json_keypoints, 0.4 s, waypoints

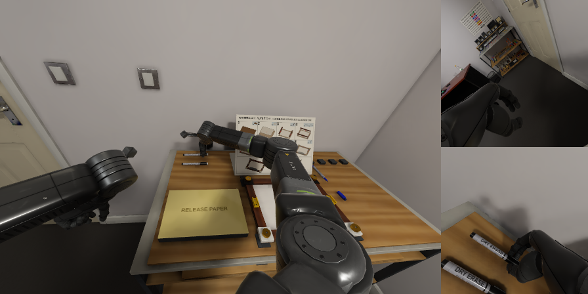R 577 -541 43, 0 0 -100, 72 -69 0, 10, tips 15 33 124, 24 58 125, 6 58 125, -10 41 57, -21 41 52. L 488 -45 128, 4 2 -100, -74 -67 -5, 17, tips 15 -31 124, 23 -63 125, 6 -63 125, -10 -40 66, -21 -39 59. Base. Head -50 30. Camera 103 -73 538, 50 -66 -56, -76 -64 8
{"right": {"points": [577.3, -540.4, 163.5, 566.0, -530.2, 43.5, 588.0, -551.2, 43.5], "thumb": [15.1, 32.9, 124.4], "index": [24.0, 58.4, 125.3], "middle": [6.2, 58.1, 125.0], "ring": [-10.2, 41.4, 56.9], "little": [-21.5, 40.6, 51.5]}, "left": {"points": [482.9, -48.0, 248.1, 474.7, -57.7, 127.4, 501.9, -33.1, 129.2], "thumb": [15.2, -31.0, 124.4], "index": [23.5, -62.7, 125.4], "middle": [6.4, -62.8, 125.3], "ring": [-10.0, -40.0, 65.8], "little": [-21.4, -38.5, 59.1]}, "base": [0.0, 0.0, 0.000], "head": [-0.871, 0.523]}

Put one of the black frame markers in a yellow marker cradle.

{"right": {"points": [540.8, -534.6, 223.8, 532.1, -529.4, 103.8, 548.6, -540.6, 103.8], "thumb": [15.9, 41.6, 121.7], "index": [23.1, 54.0, 123.9], "middle": [5.7, 54.8, 124.1], "ring": [-9.7, 41.1, 57.0], "little": [-20.7, 39.8, 52.0]}, "left": {"points": [482.2, -47.7, 248.4, 474.3, -57.4, 127.6, 501.3, -32.9, 129.4], "thumb": [15.3, -31.2, 124.4], "index": [23.5, -62.6, 126.0], "middle": [6.5, -63.4, 124.5], "ring": [-10.0, -40.0, 65.1], "little": [-21.1, -38.5, 59.1]}, "base": [-0.1, -0.1, 0.001], "head": [-0.859, 0.523]}
